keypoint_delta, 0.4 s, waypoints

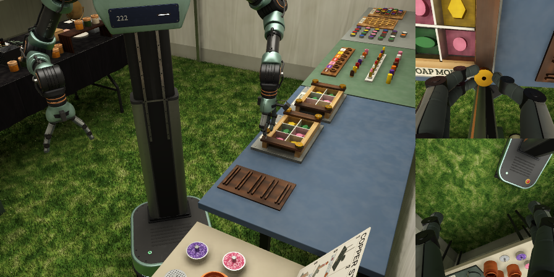R -499 689 1062, 0 100 0, 84 0 54, 126, tips 0 -75 146, 12 74 147, -12 74 147. L 205 782 1250, 0 100 0, -50 0 -86, 19, tips 0 19 145, 12 -16 145, -12 -19 146. Base. Camera 881, -2 55 84, 100 4 0

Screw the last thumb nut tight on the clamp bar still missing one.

R500500500500500500500500500i500500500m500500500 L499518500507500512492500486t500487495i500507497m500513495 B500500500
